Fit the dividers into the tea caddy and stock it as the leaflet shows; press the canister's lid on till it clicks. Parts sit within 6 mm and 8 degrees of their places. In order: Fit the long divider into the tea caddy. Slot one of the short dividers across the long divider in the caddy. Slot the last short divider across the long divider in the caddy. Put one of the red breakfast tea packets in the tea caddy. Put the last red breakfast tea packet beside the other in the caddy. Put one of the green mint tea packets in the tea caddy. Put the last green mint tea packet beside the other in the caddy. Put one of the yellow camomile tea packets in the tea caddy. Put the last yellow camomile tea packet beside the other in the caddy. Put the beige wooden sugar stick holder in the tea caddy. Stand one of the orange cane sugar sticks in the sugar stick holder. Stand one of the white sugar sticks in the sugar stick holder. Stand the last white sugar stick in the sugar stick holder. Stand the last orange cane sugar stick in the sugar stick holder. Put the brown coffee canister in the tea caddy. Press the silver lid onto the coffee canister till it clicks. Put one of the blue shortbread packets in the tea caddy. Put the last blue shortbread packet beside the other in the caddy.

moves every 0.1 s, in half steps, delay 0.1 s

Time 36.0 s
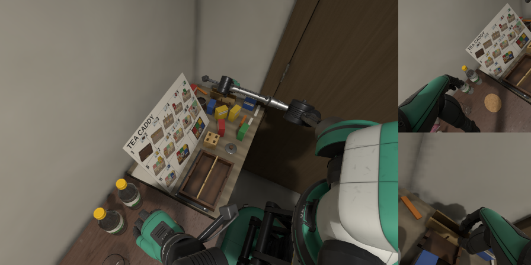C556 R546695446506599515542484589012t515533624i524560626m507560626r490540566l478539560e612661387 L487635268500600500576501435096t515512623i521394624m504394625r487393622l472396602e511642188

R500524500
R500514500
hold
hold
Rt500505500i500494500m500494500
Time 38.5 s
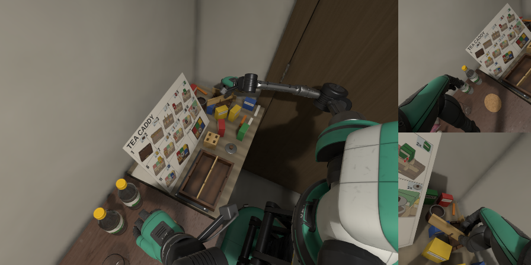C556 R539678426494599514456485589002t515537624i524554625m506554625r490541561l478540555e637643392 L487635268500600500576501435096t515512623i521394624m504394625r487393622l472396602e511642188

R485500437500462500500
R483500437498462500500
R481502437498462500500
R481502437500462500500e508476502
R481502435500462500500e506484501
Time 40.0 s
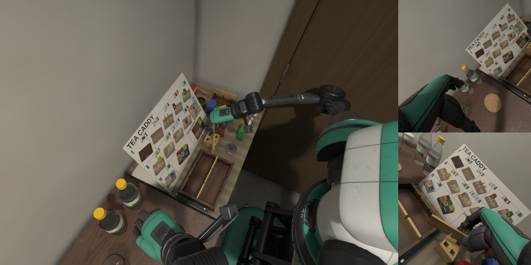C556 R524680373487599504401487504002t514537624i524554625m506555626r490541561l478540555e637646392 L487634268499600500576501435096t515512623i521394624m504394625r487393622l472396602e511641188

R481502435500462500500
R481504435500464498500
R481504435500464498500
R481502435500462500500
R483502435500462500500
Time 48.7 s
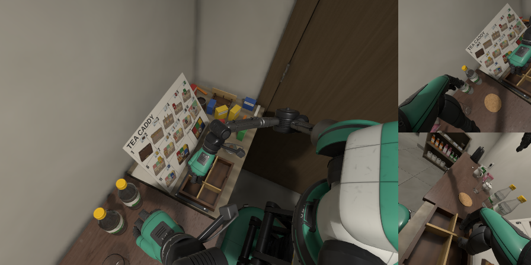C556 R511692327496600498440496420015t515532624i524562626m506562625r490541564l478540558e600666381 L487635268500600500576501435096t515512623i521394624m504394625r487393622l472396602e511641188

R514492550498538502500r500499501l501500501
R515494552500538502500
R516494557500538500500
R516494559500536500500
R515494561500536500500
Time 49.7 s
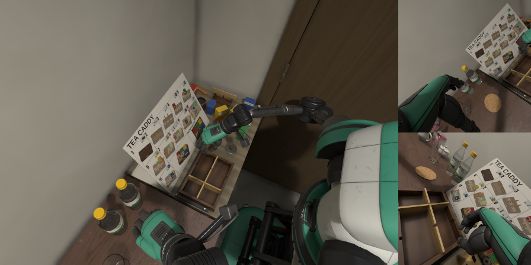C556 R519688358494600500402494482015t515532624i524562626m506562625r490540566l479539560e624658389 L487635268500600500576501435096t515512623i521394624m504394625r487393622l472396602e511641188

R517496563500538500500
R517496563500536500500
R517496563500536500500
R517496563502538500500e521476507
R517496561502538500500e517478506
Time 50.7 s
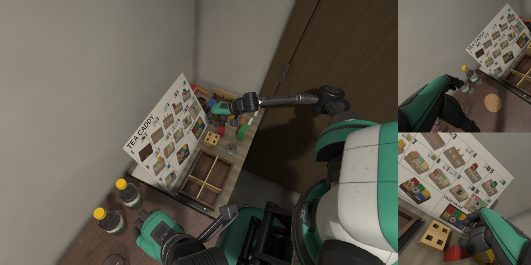C556 R528686392494600504414493551015t515532624i524562626m506562625r490540566l479539560e637646392 L487634268500600500576501435096t515512623i521394624m504394625r487393622l472396602e511642188

R519498562500538500500
R519498562502538500500
R520498560502536500500
R518500559500536500500
R518500559500538500500
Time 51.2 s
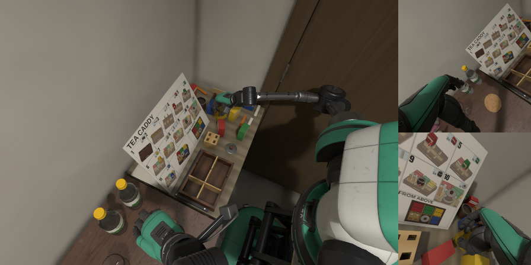C556 R533686409495600506437492577015t515532624i524562626m506562625r490540566l479539560e637646392 L487634268500600500576501435096t515512623i521394624m504394625r487393622l472396602e511642188

R518500559502538500500
R520500560502538498500
R520500560502538498500
R520500560502538500500
R518502557500536500500
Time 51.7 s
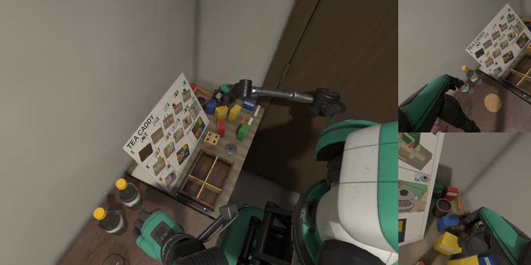C556 R538686425497600508468492594015t515532624i524562626m506562625r490540566l479539560e633650392 L487635268499600500576501435096t515512623i521394624m504394625r487393622l472396602e511642188

R518502557500536500500
R518502557502538500500
R519502555502538498500
R519502553502538498500
R518504551502538500500
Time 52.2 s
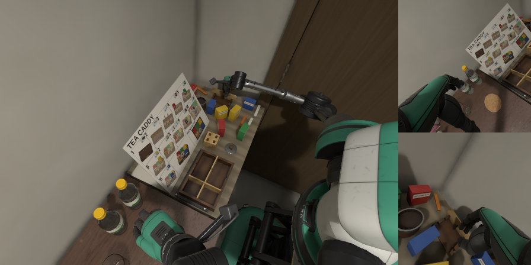C556 R544687441500600509503491600015t515532624i524562626m506562625r490540566l479539560e625654391 L487634268499600500576501435096t515512623i521394624m504394625r487393622l472396602e511642188

R518506549502538500500
R516512538502536500500
R511516523502532500500e468502497
R508520512500524498500
R507520506500514498500
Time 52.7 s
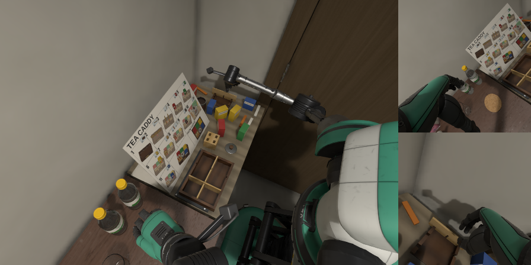C556 R548689452502600509536491593015t515532624i524562626m506562625r490540566l479539560e616656390 L487635268500600500576501435096t515512623i521394624m504394625r487393622l472396602e511642188

R504518501500506500500
hold
R500502500
hold
hold
hold
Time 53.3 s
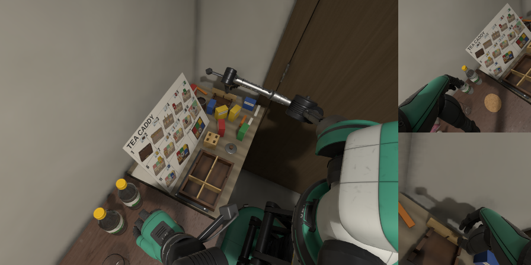C556 R549693453503600509542491590015t515532624i524562626m506562625r490540566l479539560e614657389 L487635268500600500576501435096t515512623i521394624m504394625r487393622l472396602e511642188

R500512498
R500526498
R500530498
R500524498
R500514498
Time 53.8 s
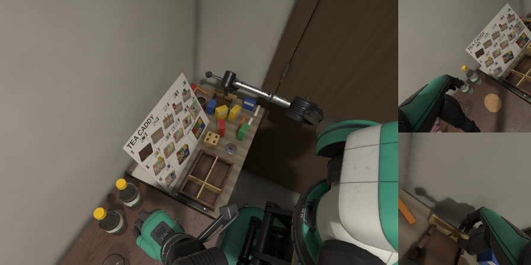C556 R549698453503600509542491590015t515532624i524562626m506562625r490540566l479539560e614658389 L487635268500600500576501435096t515512623i521394624m504394625r487393622l472396602e511642188

hold
hold
Rt500502500i500496500m500497500
Rt500505500i500494500m500495500
Ri500494500m500495500
Rt500504500i500493500m500494500
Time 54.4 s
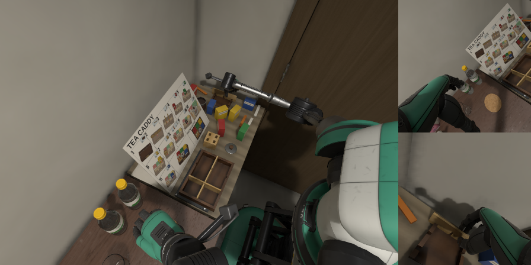C556 R549699453503600509542491590011t515533624i524559626m506559626r490540566l479539560e614659388 L487635268500600500576501435096t515512623i521394624m504394625r487393622l472396602e511642188

Rt500504500i500493500m500494500
Rt500504500m500494500
Rt500502499i499497498m500499499
Rt500505498i498497498m500499498r500501498l500500498
R500498500r500500497
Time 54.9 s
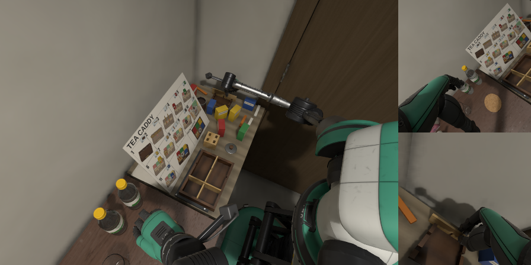C556 R549699453503600509542491590002t515536625i525553626m506553626r490540566l479539560e614659388 L487634268499600500576501435096t515512623i521394624m504394625r487393622l472396602e511642188

R500480500l500500497
R500460500502498500500t500504499r500500497
R499454496500486500500
R497456493500472500500l500501498
R495456495500464500500
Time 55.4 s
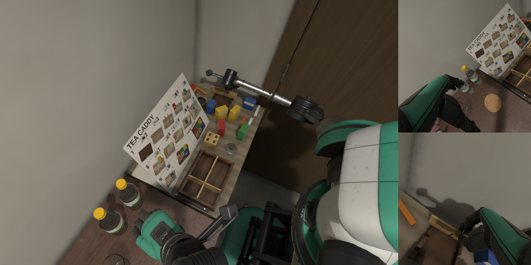C556 R548693452503600509538491592002t515537624i524553626m507554625r491540562l479539556e615657389 L487635268500600500576501435096t515512623i521394624m504394625r487393622l472396602e511642188

R495458493500464500500
R494460489498462500500
R492466482498462500500e539470510
R491470476500462500500
R491478467500462500500
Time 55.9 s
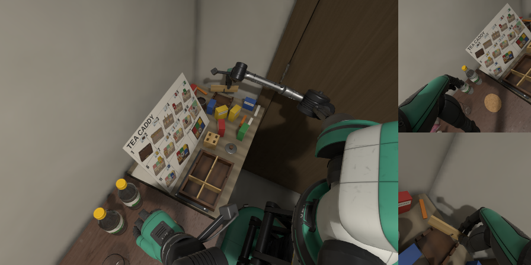C556 R547683450501600509508491599002t515537624i524553626m507554625r491540561l479540555e625651392 L487635268500600500576501435096t515512623i521394624m504394625r487393622l472396602e511642188

R488482461500462500500
R487486456498464500500
R487490454498464500500
R486492450498462500500
R485494448500462500500
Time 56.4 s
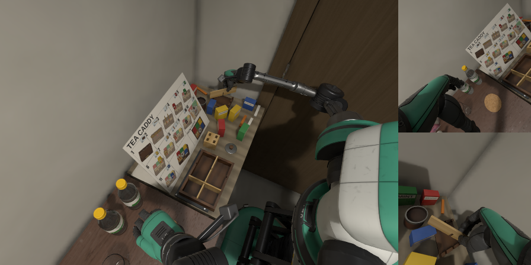C556 R543678439498600509470491595002t515537624i524553626m507554625r491540561l479540555e635644393 L487635268500600500576501435096t515512623i521394624m504394625r487393622l472396602e511642188

R485496446500462500500
R486498444498462500500
R484498441498462500500t501505498i500498499r499501499
R482500441498462500500
R484500441498462500500
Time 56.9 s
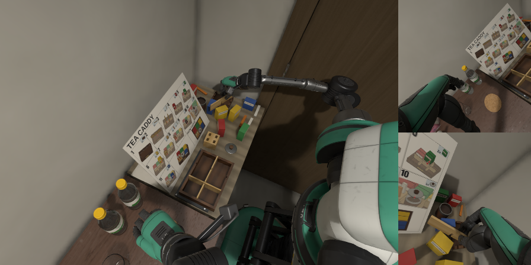C556 R539677423496600508438491578002t515537624i524553626m507554625r490541561l479540555e642634393 L487635268500600500576501435096t515512623i521394624m504394625r487393622l472396602e511642188

R484500441500464502500
R483502439500464502500
R483502439498462500500
R484500441498462500500
R484500441500462500500
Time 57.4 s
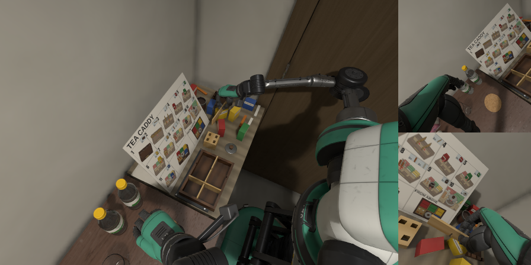C556 R535678408494600507417491555002t515537624i524554625m507554625r490541560l478540555e644626393 L487634268499600500576501435096t515512623i521394624m504394625r487393622l472396602e511642188

R485502439500462500500
R483502439500462500500
R484500441500462500500
R485500439498462500500
R485502439498462500500
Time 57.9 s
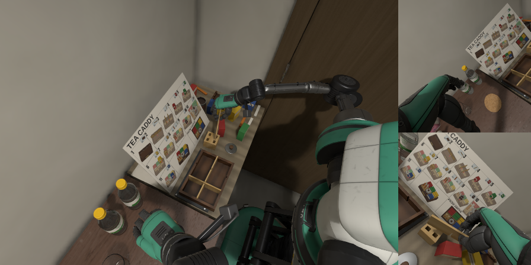C556 R530678391493600504402492519002t515537624i524554625m507554625r490541560l478540555e642635393 L487635268499600500576501435096t515512623i521394624m504394625r487393622l472396602e511642188

R485502439500462500500
R484500441500462500500
R485500439500462500500
R485502439500462500500
R484502441500462500500
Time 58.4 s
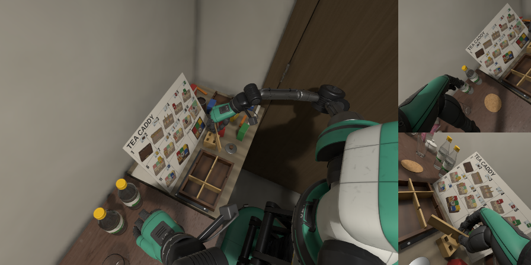C556 R526678376492600502401493487002t515537624i524554625m507554625r490541560l478540555e635646392 L487634268499600500576501435096t515512623i521394624m504394625r487393622l472396602e511642188

R486502442500462500500
R486502442500462500500
R486502442500464498500
R486502444500464498500
R487502446500462500500
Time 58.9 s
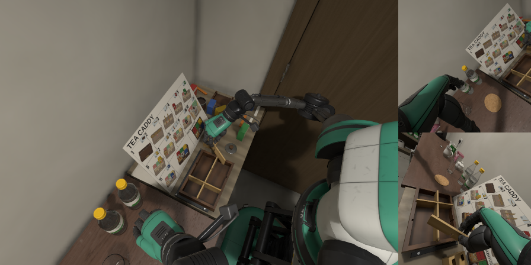C556 R522679358493600500414494450002t515537624i524554625m507554625r490541560l478540555e624656390 L487634268499600500576501435096t515512623i521394624m504394625r487393622l472396602e511642188

R487504448500462500500
R488504450500462500500
R489506457500462500500
R492510463500464500500t502504499
R496516479498466500500
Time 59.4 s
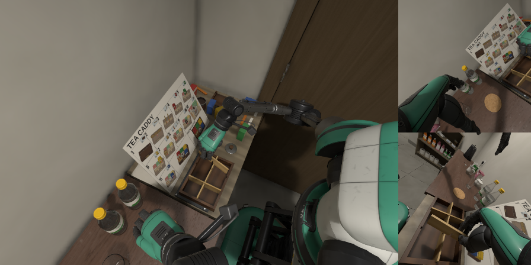C556 R519681345494600499434495425002t515537624i524554625m507554625r490541560l478540555e610661387 L487634268499600500576501435096t515512623i521394624m504394625r487393622l472396602e511642188

R500518492498470500500
R500520498500480500500
R500518500500490500500
R502510500500496500500
hold
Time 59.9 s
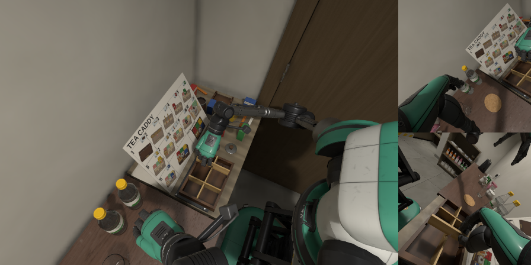C556 R518686341495600497456495410002t516537624i524554625m507554625r490541560l478540555e606663384 L487635268499600500576501435096t515512623i521394624m504394625r487393622l472396602e511642188

R500500500
hold
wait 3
R500502502497500497500
R499506504495502495500
R500508502
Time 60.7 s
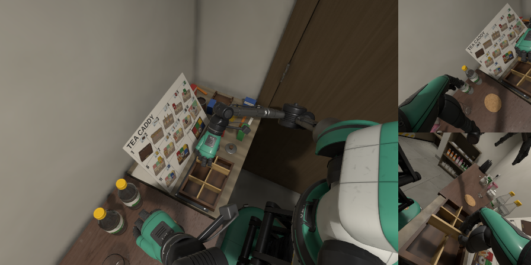C556 R518686341495600496456494410002t516537624i524554625m507554625r490541560l478540555e605664384 L487634268500600500576501435096t515512623i521394624m504394625r487393622l472396602e511642188

R500510500
R500510500
R500508500
hold
hold
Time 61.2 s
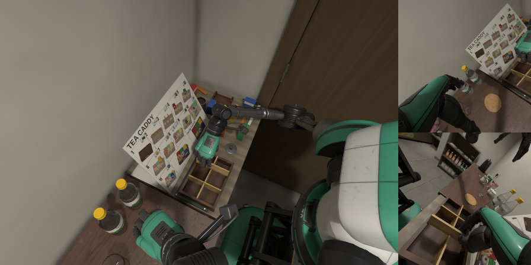C556 R518689342497600495455494411002t516537624i524554625m507554625r490541560l478540555e606664384 L487635268500600500576501435096t515512623i521394624m504394625r487393622l472396602e511642188

Rt500504499
hold
hold
hold
hold
R500498498500502500500
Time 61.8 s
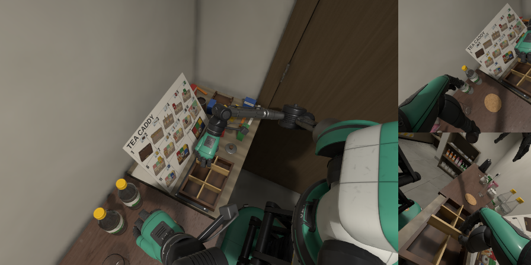C556 R518689342497600495456494411002t516537624i524554625m507554625r490541560l478540555e606664384 L487635268500600500576501435096t515512623i521394624m504394625r487393622l472396602e511642188

hold
R500502498
R500506498
hold
hold
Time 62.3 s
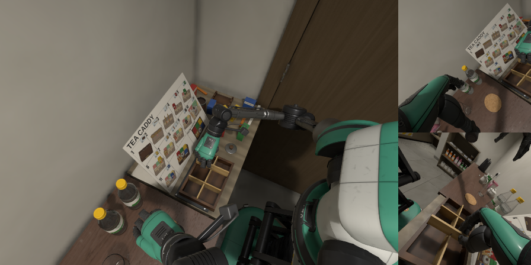C556 R518690341497600495455494411002t515537624i524554625m507554625r490541560l478540555e606665384 L487635268500600500576501435096t515512623i521394624m504394625r487393622l472396602e511642188

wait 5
R500500500502502500500
R500502500
R500504500
R500504500
R500504500
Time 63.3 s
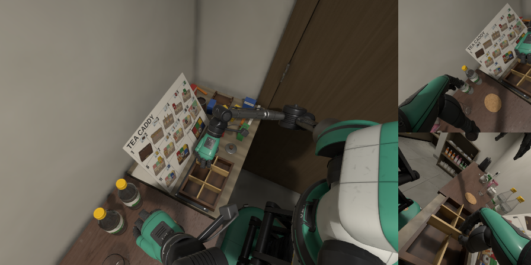C556 R518690341496600495454494411002t515537624i524554625m507554625r490541560l478540555e606665384 L487635268500600500576501435096t515512623i521394624m504394625r487393622l472396602e511642188

R500504500
R500504498
R502504498
R502504500
R500504502
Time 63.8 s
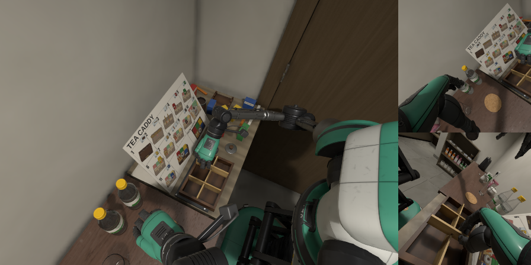C556 R518692341496600495454494411002t515537624i524554625m507554625r490541560l478540555e607665383 L487635268500600500576501435096t515512623i521394624m504394625r487393622l472396602e511642188

hold
hold
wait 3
R500502500500500498500t501508497i499496499m499496498
R498504500499500496500t501510497m499495498r500501498l500501498
R498506500499500496500i499495499r500501497
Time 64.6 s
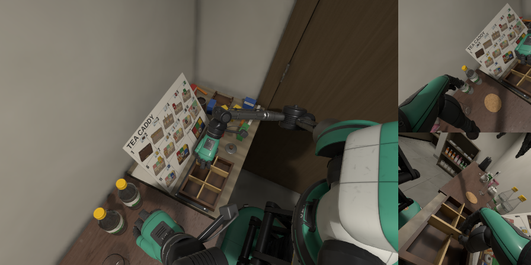C556 R518693341497600496454495411002t516537624i524554626m506554625r490541560l478540555e606665383 L487634268499600500576501435096t515512623i521394624m504394625r487393622l472396602e511642188

R500508502l500501498
R500512502r500501497l500500498
R500516502
R500518500
R500518500
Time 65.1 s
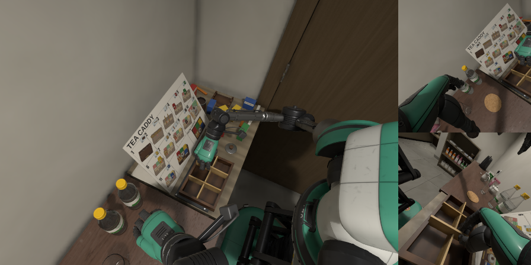C556 R518695341499600495454495411001t516538624i525553626m506554625r490543557l478541552e606666383 L488634268499600500576501435096t515512623i521394624m504394625r487393622l472396602e511642188

R498516500
R498514500
hold
R500502500
hold
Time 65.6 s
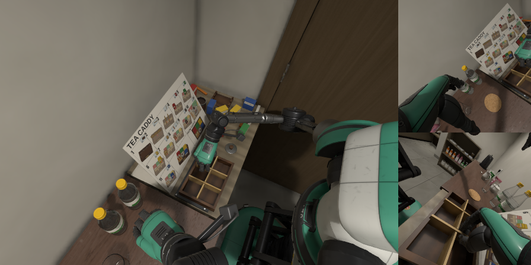C556 R517699341499600495454495411001t516538624i525553626m506554625r490543556l478541551e606667382 L487635268500600500576501435096t515512623i521394624m504394625r487393622l472396602e511642188

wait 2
Rt500505499i499497499m500498499
Rt501500500i500499500m500499500
Rt500499500i500501500m500501500
Rt500499500i500502500m500502500
Rt500498500i500503500m500503500
Rt500498500i500503500m500503500
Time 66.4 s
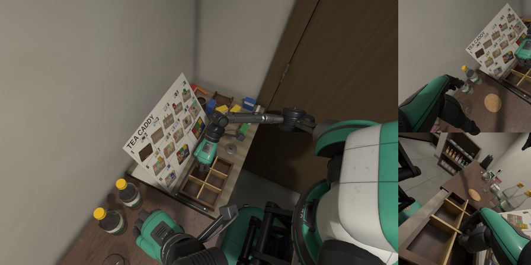C556 R517699341499600495454495411004t516536624i525554626m506555626r490543556l478541551e606667382 L487635268500600500576501435096t515512623i521394624m504394625r487393622l472396602e511642188

Rt500497500i500505500m500505500r500500501l500500501
Ri499506500r500499502
Rt499499500i499504499r500498506l501498505
Rr500499504l501499504
R500490500
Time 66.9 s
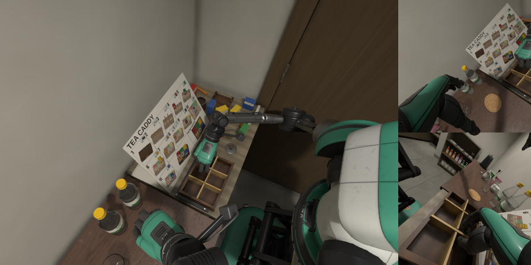C556 R517699341499600495454495411013t516533624i524561626m506561626r490541559l478541553e606667382 L487635268500600500576501435096t515512623i521394624m504394625r487393622l472396602e511642188

R500472500r500500502l500500502
R500462500
R500464500r500500502l500500502
R500474500r500500502
Rr500500502l501500502
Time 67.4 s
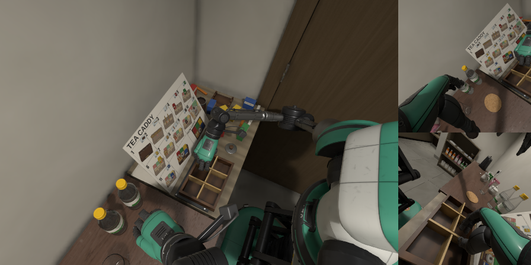C556 R517693341499600495454495411013t515533624i524561625m506561626r490541563l478540557e605665383 L487634268500600500576501435096t515512623i521394624m504394625r487393622l472396602e511642188

Rr500500502
hold
Rr500499501l500499501
Rt500499501i500502501m500499499
Rt500489502i500513503m500493494
Rt500474502i499529502m499482476
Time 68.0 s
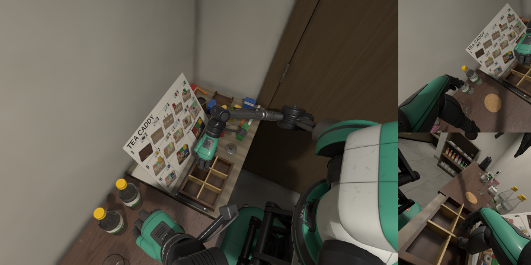C556 R517691341499600495454495411015t515532625i524563626m506560625r490540566l478539560e605665383 L487635268500600500576501435096t515512623i521394624m504394625r487393622l472396602e511642188

Rt501465500i496536499m500485461
Rt500466497i492530496m500492461
Rt500477496i494518496m501499476
Ri495507497m501499490
Rm500500494
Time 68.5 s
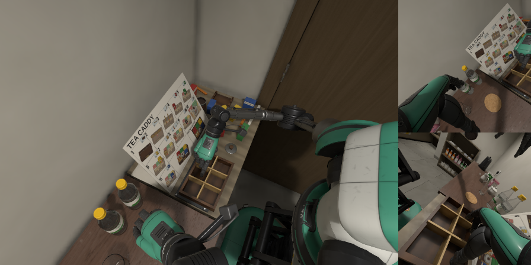C556 R517691341499600495454495411069t515490624i517604624m506544579r490540566l478539560e605665383 L487635268500600500576501435096t515512623i521394624m504394625r487393622l472396602e511642188

hold
Ri500501500
hold
hold
hold
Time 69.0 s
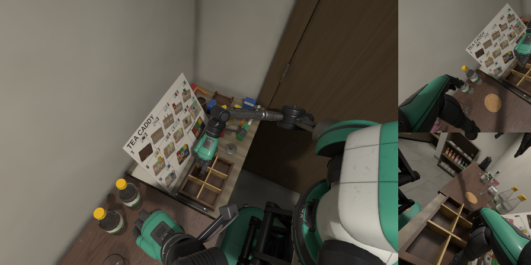C556 R517691341499600495454495411073t515487623i515606624m506544574r490540566l478539560e605665383 L487635268500600500576501435096t515512623i521394624m504394625r487393622l472396602e511642188

R499488512500506500500t500504501i500491502
R500478529500514502500t500509502i500485502
R509476555501522504500t500512501i500484501
R518482576501528506500t500514501i500488500
R527484592503534507500t500511500i500489500
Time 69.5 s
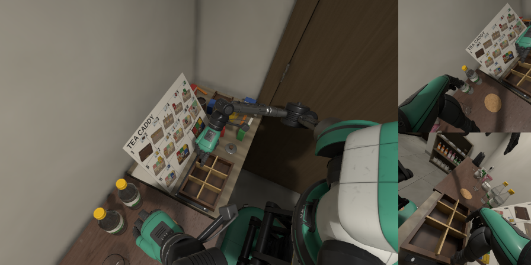C556 R518688348497600495446494416057t515496625i515592626m506544574r490540566l478539560e609663385 L487635268500600500576501435096t515512623i521394624m504394625r487393622l472396602e511642188

R532484597503536507500t500511500i500488500e582458526
R536486600503536507500t500511500i500489500
R534486599503536507500t500510500i500495500
R529488601503536505500t500504500i500499500
R525490602503536505500t500502499i500494499l501500499
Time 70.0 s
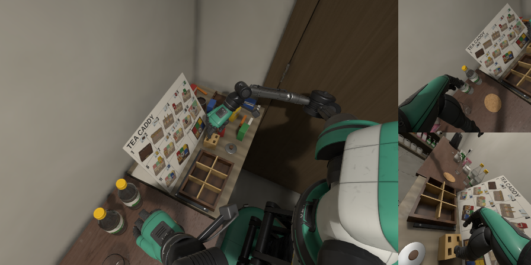C556 R526683377489599500420491441031t515514625i515576626m506544574r490540566l478539560e630652391 L487634268500600501576501435096t515512623i521394624m504394625r487393622l472396602e511642188

R517492602505536505500t500499500i499499500l501500500
R509494600505536505500t500504500
R499496598505536505500t500504500i500498500
R489498596507536504500t500502500i500500499
R480500594507536504500t500502500i500500499
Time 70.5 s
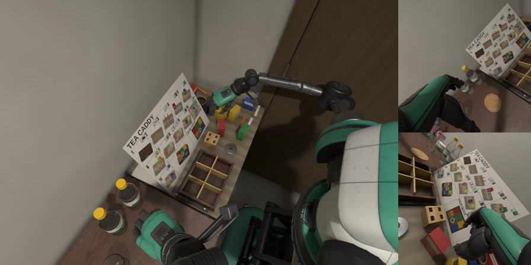C556 R529681404485599508405488470026t515518624i515574625m506544574r490540566l479539560e640641392 L487634268500600500576501435096t515512623i521394624m504394625r487393622l472396602e511642188

R469502594507536504500i500501500
R460506592507536504500
R450508589507536504500
R444510588507536504500
R440510587508536502500
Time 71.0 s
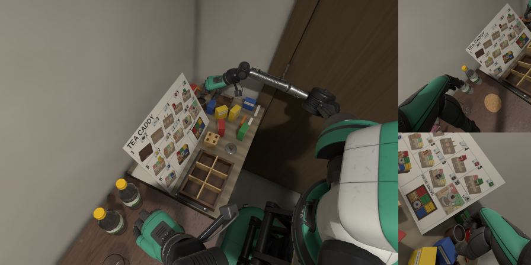C556 R521682428486598517401486499026t515519625i515575625m506544574r490540566l479539560e629650392 L487634268499600500576501435096t515512623i521394624m504394625r487393622l472396602e511642188

R439512585510538502500
R437512583510536502500
R440512571510532502500
R443512555508528500500
R458516532506520499500
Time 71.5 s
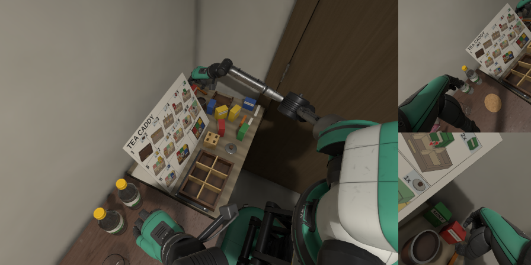C556 R504686453492596527407483533026t515519625i515575625m506544574r490540566l479539560e604654389 L487635268499600500576501435096t515512623i521394624m504394625r487393622l472396602e511642188

R475518511506510501500
R490512500
hold
hold
hold
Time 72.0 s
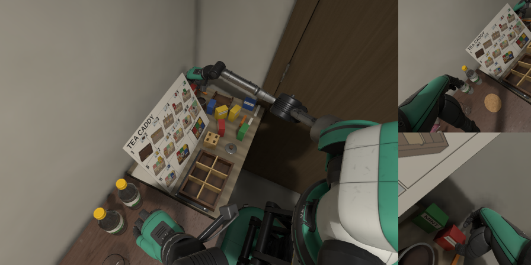C556 R500689456494595530410482539026t515519625i515575625m506544574r490540566l479539560e595653387 L487634268499600500576501435096t515512623i521394624m504394625r487393622l472396602e511642188

hold
R500514502
R500526502
R500530500
R500524498500500498500
R500514498
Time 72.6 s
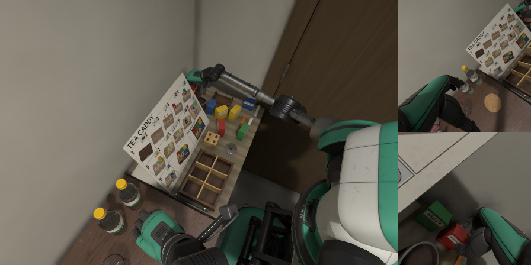C556 R499694456494595530410482539026t515519625i515575625m506544574r490540566l479539560e594654386 L487635268500600500576501435096t515512623i521394624m504394625r487393622l472396602e511642188

R500504498500500500500
hold
R502498500t500503500i500498500
Rt500505500i500496500
Rt500505500
